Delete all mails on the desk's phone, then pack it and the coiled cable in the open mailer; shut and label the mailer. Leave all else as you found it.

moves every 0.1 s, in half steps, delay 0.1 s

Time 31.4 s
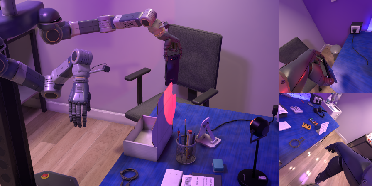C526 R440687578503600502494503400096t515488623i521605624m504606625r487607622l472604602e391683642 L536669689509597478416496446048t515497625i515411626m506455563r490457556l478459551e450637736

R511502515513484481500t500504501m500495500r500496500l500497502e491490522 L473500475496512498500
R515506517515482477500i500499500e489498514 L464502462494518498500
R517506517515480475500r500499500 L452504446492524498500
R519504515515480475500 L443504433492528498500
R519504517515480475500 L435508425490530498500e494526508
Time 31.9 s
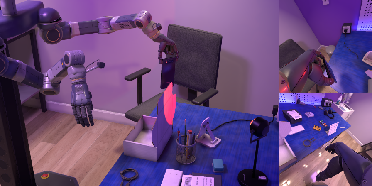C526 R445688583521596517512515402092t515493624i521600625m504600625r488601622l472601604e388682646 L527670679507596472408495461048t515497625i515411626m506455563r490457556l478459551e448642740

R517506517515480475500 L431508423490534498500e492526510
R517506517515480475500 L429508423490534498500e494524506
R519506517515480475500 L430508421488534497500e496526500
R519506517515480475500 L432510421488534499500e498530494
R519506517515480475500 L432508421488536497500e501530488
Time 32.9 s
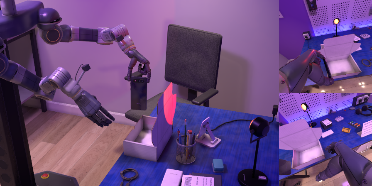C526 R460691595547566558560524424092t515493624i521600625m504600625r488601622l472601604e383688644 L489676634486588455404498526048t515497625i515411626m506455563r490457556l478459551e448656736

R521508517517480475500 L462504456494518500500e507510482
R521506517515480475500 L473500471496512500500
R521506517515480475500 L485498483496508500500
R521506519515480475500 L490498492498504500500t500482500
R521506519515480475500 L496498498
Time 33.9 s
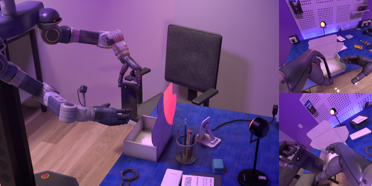C526 R473694606539522589591504459092t515493624i521600625m504600625r488601622l472601604e387691636 L483677627482587453407500537048t514497625i515411626m506455563r490457556l478459551e448658734

R512502511509490486500
R504500506504494492500
R500500502
hold
hold
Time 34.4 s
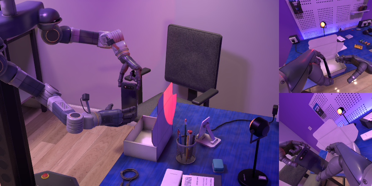C526 R475694608536516592593500464092t515493624i521600625m504600625r488601622l472601604e389691634 L483677627482586453407500537048t514497625i515411626m506455563r490457556l478459551e448658734

hold
hold
R496498500
R494498500 Lt502481500
hold
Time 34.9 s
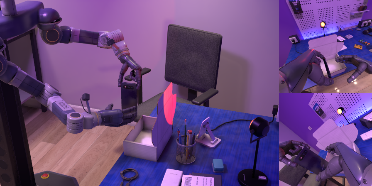C526 R475694608536516592593500463092t515493624i521600625m504600625r488601622l472601604e389691634 L483677627482587453407500537048t514497625i515411626m506455563r490457556l478459551e448658734

hold
hold
R503502516504500498500t500503500i500498500m500499500r500498500l500498501
R510508535506500494500t500509502i500495501m500497500
R512510541506502494500t500503501i500498501m500499500
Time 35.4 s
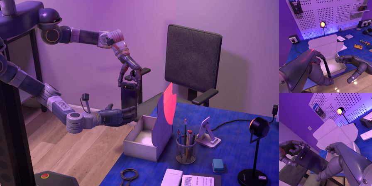C526 R476695610536514592593500464089t515495625i521599625m504600625r488600622l472600605e387691636 L483677627482587453407500537048t514497625i515411626m506455563r490457556l478459551e448658734

R512510539506502496500t500499500i500501500m500499500e491492522
R510506535504502496500e495490520
R509502530502500498500t500498499i500501499
R509502526
R509502526
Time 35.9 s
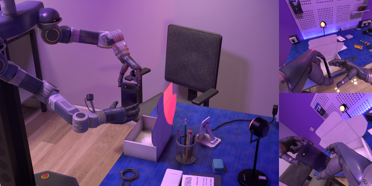C526 R479697620537509592593498463088t515496625i521598625m504598625r488599622l472599605e385689641 L483677627482587453407500537048t514497625i515411626m506455563r490457556l478459551e448658734

R503500516
hold
hold
hold
hold
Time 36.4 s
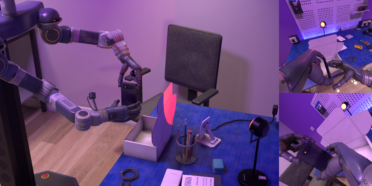C526 R481697623537509592593498463088t515495625i521599625m504598625r488599622l472599605e384689642 L483677627482586453407500537048t514497625i515411626m506455563r490457556l478459551e448658734

Rt500504500i500495500m500496500r500496500l500499501
Rt500511500i500487500m500488500r500488500l501492503
Rt500511500m500488500r500488500l501491504
Rt500501500i500499500m500501500r500495500l500495502
Rt500512501i500496501m500501500r500499500
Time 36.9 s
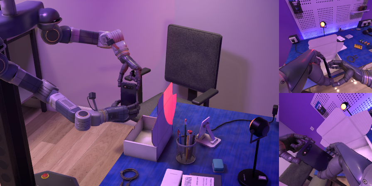C526 R481697623537509592593498462075t515502625i521591625m504592625r488590622l473590609e384689642 L482677627481586453407500537049t515497625i515412626m506455563r490457556l478459551e448658734

Rt501527500i500488501m500497500r500497500
Rt502535497i499482500m500492499r500495500
Ri499481500
Rt502534495i500479499m500490499l500498500
Ri500479499
hold
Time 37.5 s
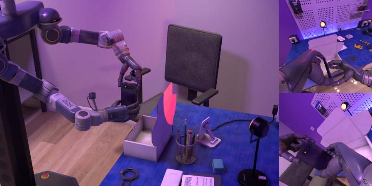C526 R481697623537509592593498463070t515506625i521591626m504591625r487591622l472588609e384689642 L483677627481586453407500537048t515497625i515412626m506455563r490457556l478459551e448658734

hold
Lt502486500i501513500
Lt500495500i500504500
Lt500501500i500499500
Lt500502500i500498500
Lt500503500i500497500
Lt500504500i500496500
Lt500507500i500491500m500501505r500502504l500501503
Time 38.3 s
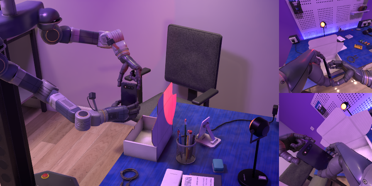C526 R481697623537510592593498463070t515506625i521591626m504591625r487591621l472588609e384689642 L483677627482586453407500537055t515501625i515407626m506455563r490457556l478459551e448658734

Lt500506500m500501506r500501504
Lm500500506r500502507l501502506
Lt500501500i500499500m500500506l500501503
Lm500500505r500500504
Lm500501504r500500502l500500502
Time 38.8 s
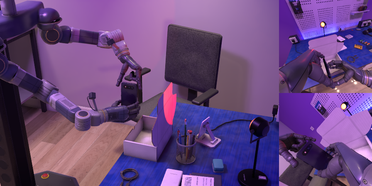C526 R481697623537510592593498463070t515506625i521591626m504591625r487591621l472588609e384689642 L483677627482586453407500537064t515507625i515399625m506456573r490459564l478461556e448658734

Lr500500502
L500494508m500500501r500500502
L505488518l501500502
L510484535492502500500r500500501
R498498500502500498500 L516488549484504499500
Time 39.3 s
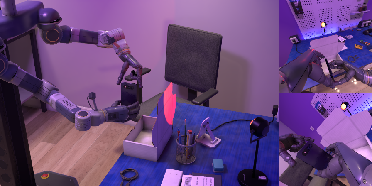C526 R481697623537509592593498463070t515506625i521591626m504591625r487591621l472588609e384689642 L485675633481585450407502538064t515507625i515399625m506456574r490460566l479461559e446659737

R498498502506500496500 L519498557476506499500
R498500502512500497500 L519510555470508497500e438564541
R500502504518498495500t500534495r501494500 L516524543468508499500
R500504506522498493500 L513536529466508498500
R500502504524498491500 L509544520466508498500
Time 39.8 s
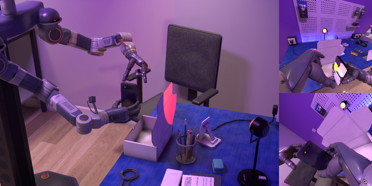C526 R481697624537496593593499463070t514505625i521590626m504591625r488591621l472588609e385689641 L490679643478569431410513542064t515507625i515399625m506456574r490460566l479461559e430677745

R500502504522498491500 L507550516468508497500
R498502504518500493500 L502564504474506497500
R498502504514500497500 L496578492480504499500e458558464
Rt503534495 L493568486490502500500e471538471
L491550484e485522479
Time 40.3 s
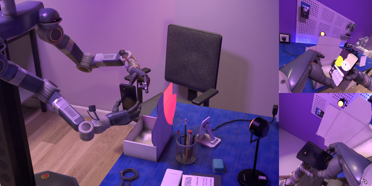C526 R481698625535480591593500464070t514505625i521590625m504591625r488591621l472588609e386689641 L490697643475553419412523542064t515507624i515399625m506456574r490460566l479461559e417695737

L493526488e494508490
hold
hold
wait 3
L498496500
hold
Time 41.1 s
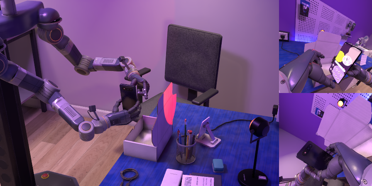C526 R481698625535480591593500464070t514505625i521590625m504591625r488591621l472588609e386689640 L490699642475553419412523542064t515507624i515399625m506456574r490460566l479461559e416696736

hold
hold
Lt505498501i501497499m500500501
Lt533478500i503488496m500501515r500501505l500500501
Lt556449488i507472486m498471546r498493532l499500516
Lt552424468i509465479m497419544r494453553l492480540
